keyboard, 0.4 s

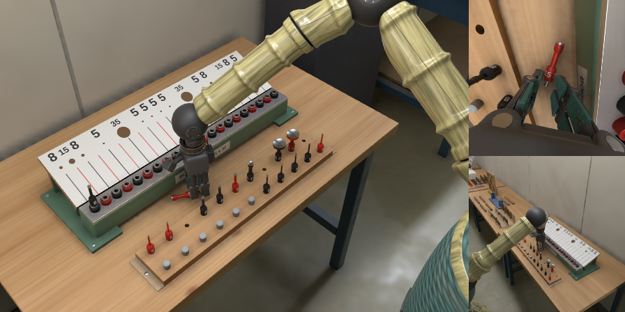R -94 1012 907, 3 100 1, -30 0 95, 27. Base. Camera 1043, 0 70 71, 100 0 0

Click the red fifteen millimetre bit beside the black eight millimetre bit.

> d1 f10
